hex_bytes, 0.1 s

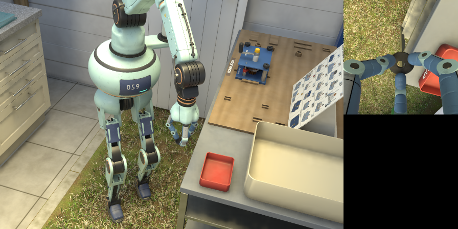R 95 813 976, -1 100 1, 91 1 -41, 25, tips 0 -18 146, 19 10 146, -20 12 146. Base. Camera 1755, 5 59 80, 100 -8 0

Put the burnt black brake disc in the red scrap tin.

7FF7FB8017F97F8800EC58008008008008008008008008009247DD86E
